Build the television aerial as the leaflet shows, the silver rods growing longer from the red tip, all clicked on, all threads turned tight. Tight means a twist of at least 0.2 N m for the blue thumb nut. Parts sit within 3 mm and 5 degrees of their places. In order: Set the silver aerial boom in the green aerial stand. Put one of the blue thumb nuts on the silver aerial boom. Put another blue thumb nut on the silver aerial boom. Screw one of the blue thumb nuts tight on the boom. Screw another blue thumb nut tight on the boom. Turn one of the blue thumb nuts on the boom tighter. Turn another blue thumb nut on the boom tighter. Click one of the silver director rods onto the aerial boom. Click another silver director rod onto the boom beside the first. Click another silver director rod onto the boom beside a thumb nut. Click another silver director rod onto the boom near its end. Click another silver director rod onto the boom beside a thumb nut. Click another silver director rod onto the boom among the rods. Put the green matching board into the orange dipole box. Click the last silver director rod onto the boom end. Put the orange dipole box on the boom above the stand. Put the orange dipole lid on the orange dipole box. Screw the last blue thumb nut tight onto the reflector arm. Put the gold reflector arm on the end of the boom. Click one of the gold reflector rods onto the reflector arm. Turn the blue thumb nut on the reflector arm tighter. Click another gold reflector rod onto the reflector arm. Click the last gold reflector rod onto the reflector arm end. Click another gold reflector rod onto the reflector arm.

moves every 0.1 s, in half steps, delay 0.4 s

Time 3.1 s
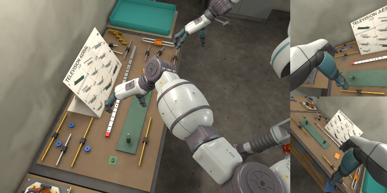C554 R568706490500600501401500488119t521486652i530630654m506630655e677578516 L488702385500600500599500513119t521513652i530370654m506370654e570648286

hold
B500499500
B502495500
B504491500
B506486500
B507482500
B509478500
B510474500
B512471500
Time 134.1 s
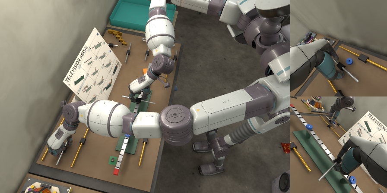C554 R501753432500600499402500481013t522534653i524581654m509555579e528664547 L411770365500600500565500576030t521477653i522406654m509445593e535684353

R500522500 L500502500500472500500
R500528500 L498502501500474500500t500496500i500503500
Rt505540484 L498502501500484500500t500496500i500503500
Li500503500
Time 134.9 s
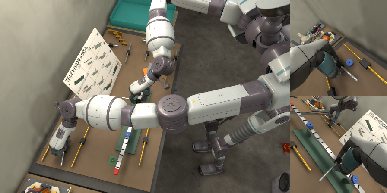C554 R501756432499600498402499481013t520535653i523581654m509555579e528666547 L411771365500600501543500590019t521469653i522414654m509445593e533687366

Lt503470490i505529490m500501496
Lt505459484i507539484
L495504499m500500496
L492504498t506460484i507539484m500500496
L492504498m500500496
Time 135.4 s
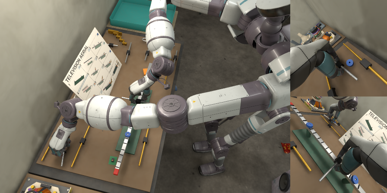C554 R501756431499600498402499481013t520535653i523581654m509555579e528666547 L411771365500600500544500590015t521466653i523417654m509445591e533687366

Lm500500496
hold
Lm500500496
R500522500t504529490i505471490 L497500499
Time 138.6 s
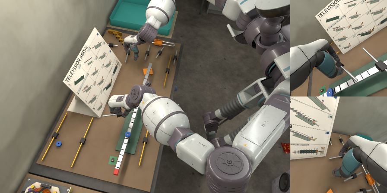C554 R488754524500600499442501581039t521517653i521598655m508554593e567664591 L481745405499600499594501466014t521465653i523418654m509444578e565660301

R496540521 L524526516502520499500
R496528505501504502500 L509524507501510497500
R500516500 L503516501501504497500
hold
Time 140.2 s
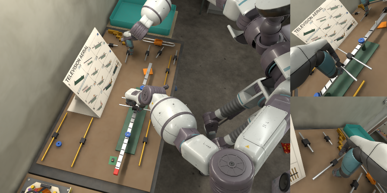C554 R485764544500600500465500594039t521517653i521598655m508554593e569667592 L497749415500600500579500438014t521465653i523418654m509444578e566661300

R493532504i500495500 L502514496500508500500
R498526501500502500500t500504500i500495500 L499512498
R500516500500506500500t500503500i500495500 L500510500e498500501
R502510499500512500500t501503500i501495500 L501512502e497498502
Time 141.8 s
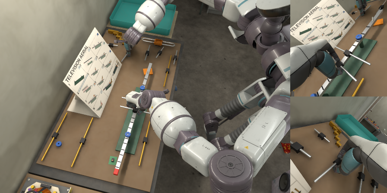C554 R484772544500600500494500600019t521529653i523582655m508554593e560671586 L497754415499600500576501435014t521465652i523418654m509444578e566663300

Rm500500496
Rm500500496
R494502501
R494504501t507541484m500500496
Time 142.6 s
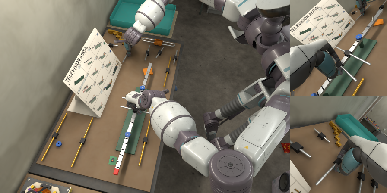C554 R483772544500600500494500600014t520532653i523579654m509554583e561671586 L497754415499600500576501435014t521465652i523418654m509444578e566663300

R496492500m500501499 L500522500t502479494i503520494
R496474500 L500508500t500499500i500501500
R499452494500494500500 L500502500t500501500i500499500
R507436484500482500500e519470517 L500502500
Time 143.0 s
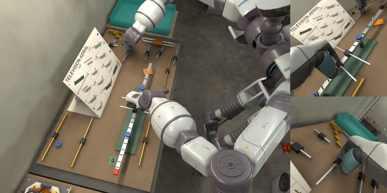C554 R483772544500600500494500600014t520532653i523579654m509555580e560671586 L497754415499600500576501435014t521465652i523418654m509444578e566663300

R516432467500472500500e522470517 L502492499t500499500
R524438451500466500500e516474511 L502474499t500500499i500499500
R529452439500462500500 L502458496t500504500i499496500m500500501
R529464432499462498500 L507450489500502500500t500510500i498491500m500501506e515464486
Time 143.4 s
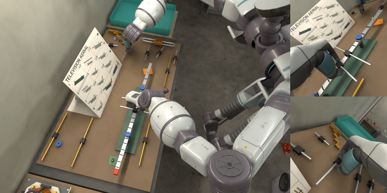C554 R483762543500600500488500599015t520532653i523579654m509556579e563667589 L497754415500600500575500434018t521468653i523417654m509444578e566663300

R525470425499462498500 L509448476500504500500i498490500m500500507
R522478419500462500500 L512458465i499494500m500500507
R520490416500462500500e479494484 L512472465502502499500i500499500m500500507
R517498415499462498500t508541484e474494480 L509480476t501501501m500501506
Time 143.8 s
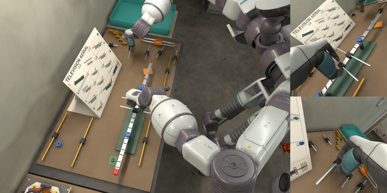C554 R489751530500600500461500592015t520532653i523579654m509556579e566663591 L498746414499600500575500434024t521472652i522411654m509444580e568658298

R514502415499462498500e471494478 L506490490499502498500m500501505
R514504415499462498500 L503498498
R514502417498462501500
R515500416498462501500
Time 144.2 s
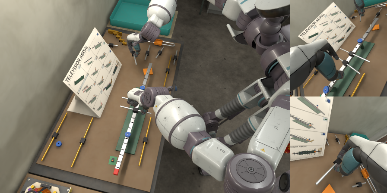C554 R493747512500600501436499577015t520532653i523579654m509556579e562662588 L500739407499600501574501432032t521478653i522406654m509445590e574653293

R517498415500462500500e468498470
R519496414499462498500e467492468
R519496414497462499500e470490473
R518496417497462499500e471496471
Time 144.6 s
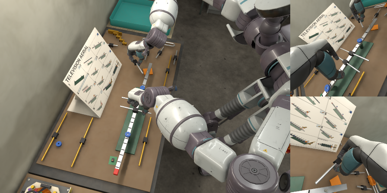C554 R496748494500600501417499556015t521532653i523579654m509556579e555662582 L501738407500600500573500432032t522478653i522406654m509445592e575652293

R517492418498462501500e471494471
R515492416500462500500e467494464
R515496416499462498500e468498461
R510496415497462499500e468494458
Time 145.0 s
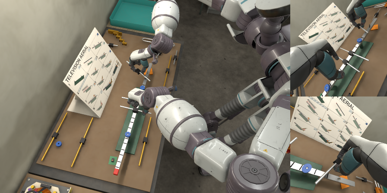C554 R500747475500600501405500530015t521532653i523579654m509556579e548661575 L501738407500600500573500432032t522478653i522406654m509445592e575652293

R508502423497466499500e471498464
R505510434497470499500e475502466
R503520454499476498500
R501524478500486500500
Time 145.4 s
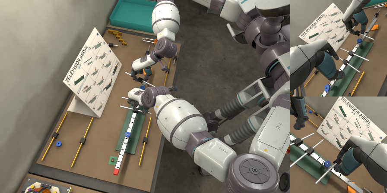C554 R503746457500600501400500501015t521532653i523579654m509556579e540659566 L501738407500600500573500432032t522478653i522406654m509445592e575652293

R501520495498494501500
R500510500
hold
hold
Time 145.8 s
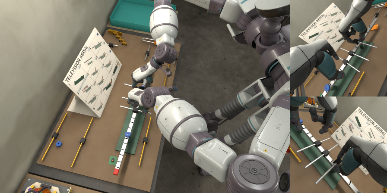C554 R504749446500600501401500483015t521532653i523579654m509556579e536661560 L501738407500600500573500432032t522478653i522406654m509445592e575652293

R500502500
hold
hold
R503500501
hold
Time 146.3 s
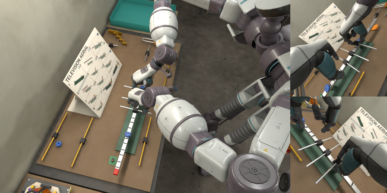C554 R504750446500600500402500483015t521532653i523579654m509556579e536662560 L501738407500600500573500432032t522478653i522406654m509445592e575652293

hold
hold
R500506500500496500500
R500512500500494500500
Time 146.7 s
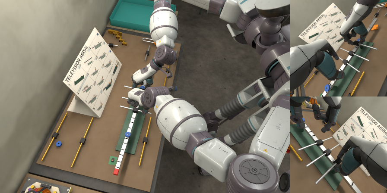C554 R504750446500600500402500483015t521532653i523579654m509556579e536662561 L501738407500600500573500432032t522478653i522406654m509445592e575652293

R498512501
R498510501498498501500
R500512500
R502512499
R500516500
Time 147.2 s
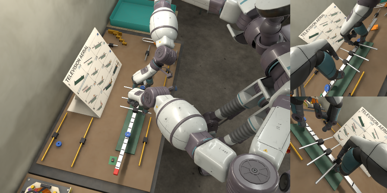C554 R504752446500600500402500480015t521532653i523579654m509556579e536663561 L501738407500600500573500432032t522478653i522406654m509445592e575652293

R500520500t508541484e497506495
R502522499
R502526499
R500526500t505540485
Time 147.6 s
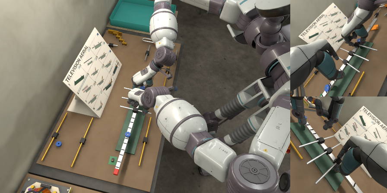C554 R504754446499600500402499479015t521532653i523579654m509556579e537665561 L501738407500600500573500432032t522478653i522406654m509445592e575652293

R500526500
hold
hold
R500512500t504530490i506470488 Lt500502500i500498500
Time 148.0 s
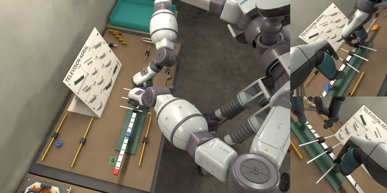C554 R504755446499600499402499480014t521533652i523580654m509556579e536665561 L501738407500600500573500432032t522478653i522406654m509445592e574652293

R500500500t501511498i502489498 Lt500504500i500495500
R501498497t499500500i499500500 Lt500504500
R502496496t498500500i498500500
R502482499t500500499i499500499
R498466501t500500499i499500499e503472505 L501498502
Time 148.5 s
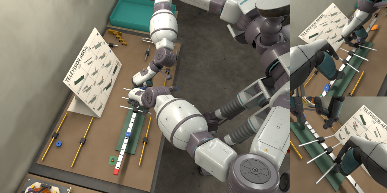C554 R504755447499600500402499481015t522532653i527580655m509556579e537665561 L501738407500600500573500432035t521480653i522404654m509445593e574653293

R493460511t501498499i499501499e509468511 L505494516
R485464525t500494500i498506500m500499504 L509492534
R469472549t500495501i499507501m500499508 L514494559500502500500
R452476572499498498500t500498501m500498509 L518496582500504500500e450498546
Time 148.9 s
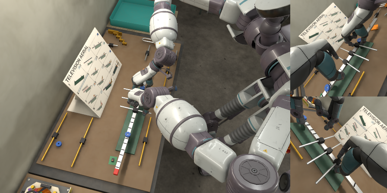C554 R504751446499600500402499480017t520531652i523582654m509556579e537662562 L501738407500600500573500432038t521482653i522402654m509445593e575652293

R449486591496496498500t501500501m500500508 L524504595500508500500e442498555
R453492600495496499500m500500503 L525508601500514500500e439504562
R466502607495494499500m500500503 L528512602500516500500e440512564
R471504608495494499500m500500503 L525508601501516502500e441510570
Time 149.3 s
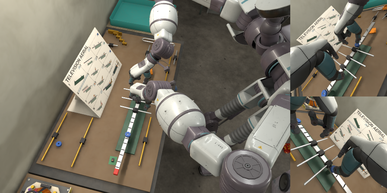C554 R498745456500600500402500479025t520526653i522589655m509554586e544658571 L504737419500600500572500431038t521482653i522402654m509445593e568652299

R481512609495494499500 L527512600500514500500e442510574
R485516609495494499500 L527516600500514500500e444512578
R489518611495496499500 L525518601502516499500e448518577
R488518609495496499500 L525516601502516499500e452518580
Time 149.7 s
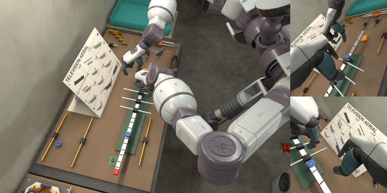C554 R490744478501600496403500475025t521526653i522589655m509553591e562657587 L509739441500600500564500423038t521482653i522401654m509445593e554653313

R487520608495494499500 L527516600500516500500e456518582
R484522607495494499500 L526516599501514502500e460518586
R478526604496494498500 L529518599501514502500e463518587
R465526598496494498500 L529518599503516501500e467520589
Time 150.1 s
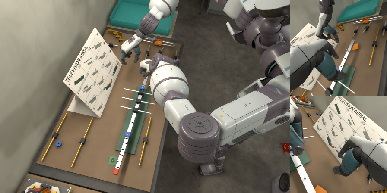C554 R487748502502600492404500471025t521526653i522589655m509554593e580660599 L515742463500600500555499417038t521482653i522401654m509445593e542656331

R441518581496494498500 L529518599502516499500e471520589
R417506561495496499500 L528516598500516500500e476518593
R401500538496494498500 L528518598501516502500e480518596
R397500522497494499500 L528520598503514501500e484518591
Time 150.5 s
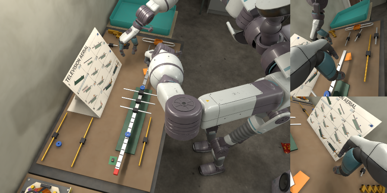C554 R482753524504599488406500466025t521526653i522589655m509554593e590662604 L521746485500600500545500411038t521482653i522401654m509445593e534660351

R397504510497496499500 L527518600502514499500
R406514507 L527514600500516500500e494542592
R433532505 L525516601501516502500e502584578
R460546503 L523518601503514501500e512616574
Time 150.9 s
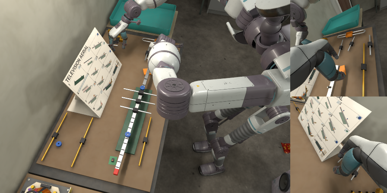C554 R462753534506599484407500462025t521526653i522589655m509554593e578660598 L527750507500600500535500406038t521482653i522401654m509445593e529663372

R482546501 L519518595503514501500e522626573
R495534499 L518522589501514502500e531624572
R502518499 L514530571501510502500e536614560
L510538548501508502500e537598543
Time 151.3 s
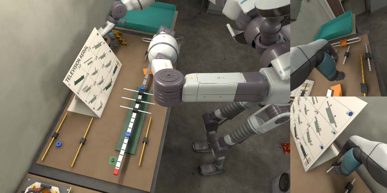C554 R447760535507598483408500462025t521526653i522589655m509554593e565664590 L532753529500600499523499403038t521482653i522401654m509445593e530679391

L503536521e527564519
L501530506
L499518498
hold
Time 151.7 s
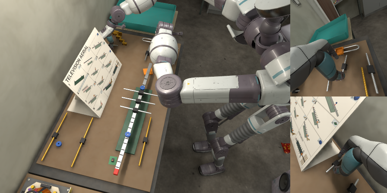C554 R446764536507598484408500462025t521526653i522589655m509554593e563666589 L535760545501600499515499401038t521482653i522401654m509445593e537703405

hold
hold
hold
hold
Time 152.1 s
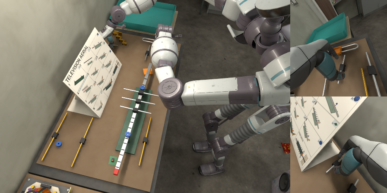C554 R446764535506598484408500462025t521526653i522589655m509554593e563666588 L535764545500600500515500401038t521482653i522401654m509445593e539707405

hold
R499498498
hold
R500500500
hold
R500502500 L500502500t500497500i500502500
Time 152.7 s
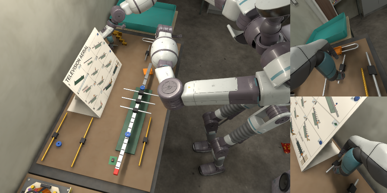C554 R446764535506598484408500462025t521526653i522589655m509554593e563666588 L535764545500600500515500401038t521482653i522401654m509445593e539707405

R497514499 L500516500500498500500t500494500i500505500
R496528500 L499530498500496500500t500494500e514534496
R498530501 L499532498t500495500i500504500e520546498
R500524500 L499526498t500496500i500504501e518540499
R500514500 L500516500501506502500t500496500i500504501
R500512500 L501510502500512500500t500496500i500505500
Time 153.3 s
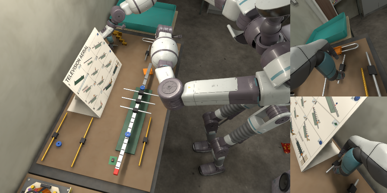C554 R446766535506598484408500462025t521526653i522589655m509554593e562667588 L536766545500600500515500401033t521478653i522405654m509445593e540710405

R500510500 L501502502500520500500t500496500i501507500
R501510502 L500500500500524500500t500496500i501507500
L499500498500526500500t500496500i501506500
R500502500 L500500500502526499500t500495500i501506500
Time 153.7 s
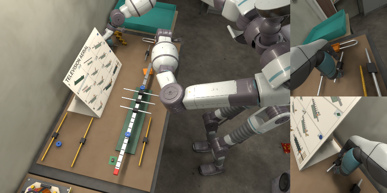C554 R445770535506598484408500462025t521526653i522589655m509554593e561669587 L535771545500600500513500401026t521473653i522409655m509445593e542715405

L498500501502516499500t500494498i501508498
Lt502478494i504523493m500500497
L500500500t504463486i506536485m500501496
Ri500501500 Lt505458484i507539483
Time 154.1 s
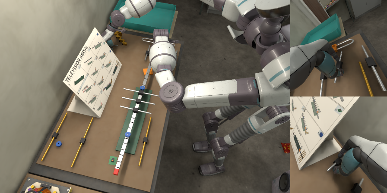C554 R445772535507598484408500462025t522526653i522589655m509554593e561670587 L535771545499600500495500400018t521469654i523416655m509445593e542714406

Li505540482m500500496
Ri500501499 Lm500500496
R500502500498502501500t499502500i500497500 L500498500m500500496
R500502500500514500500t500505500i501495500 L500482500m500500496
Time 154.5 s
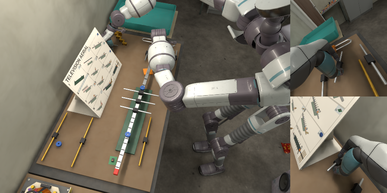C554 R446772535507599484408500462025t522526653i522589655m509554593e561670587 L535771545500600501491501400014t521466653i527419655m509446589e542714407

R501502502500528500500i500496500 L499464498
R502502499500534500500t500505500i500495500 L496450489500494500500m500500496
R502502499500532500500t500505500i500495500e501476502 L489446474497486499500e483468471
R501500497498520501500t501504500i501495500 L478446448498478501500e479468445
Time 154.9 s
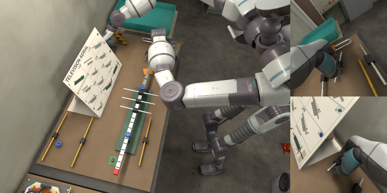C554 R445772535506598484407500464024t521527653i522589655m509554593e561668587 L535771545500600501491501400013t521467653i523419654m509446585e541713406

Rt502507499i501493499 L471450424500472500500t506459484m500499498e483478420
Rt503522494i503478493m500500497 L466460408499468498500e489488407
Rt505537486i506464485m500499496 L464464405499468498500e495490405
Rt506541484i508461483m500500496 L464470405500468500500e500490407
